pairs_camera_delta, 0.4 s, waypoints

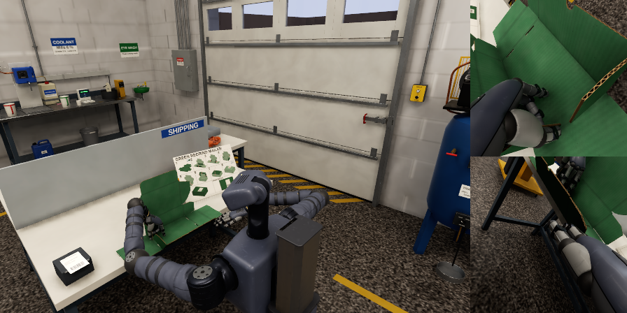R -10 401 1553, -20 91 35, -97 -15 -17, 29, tips 55 104 75, 27 143 96, 4 153 102, -18 145 97, -40 123 85. L -413 405 1431, -20 93 31, -72 8 -69, 25, tips 16 -35 126, 21 -105 125, 5 -46 104, -13 -107 121, -29 -105 102. Base. Camera 1739, -2 -92 -38

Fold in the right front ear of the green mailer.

R: position x=-39 y=-69 z=+17 rotation rx=+2.1 ry=+0.4 rz=-14.3 grip=+1 thumb thumb_x=+0 thumb_y=+0 thumb_z=+0 index index_x=+0 index_y=+0 index_z=+0 middle middle_x=+0 middle_y=+0 middle_z=+0 ring ring_x=+0 ring_y=+0 ring_z=+0 little little_x=+0 little_y=+1 little_z=+1 | L: position x=-4 y=+13 z=+4 rotation rx=-1.4 ry=-1.1 rz=+0.4 grip=-15 thumb thumb_x=+1 thumb_y=-22 thumb_z=-8 index index_x=+0 index_y=-1 index_z=+0 middle middle_x=+1 middle_y=+7 middle_z=-4 ring ring_x=+0 ring_y=+0 ring_z=+0 little little_x=+0 little_y=-1 little_z=-1 | base forward=+0 left=+0 turn_left=+0.0
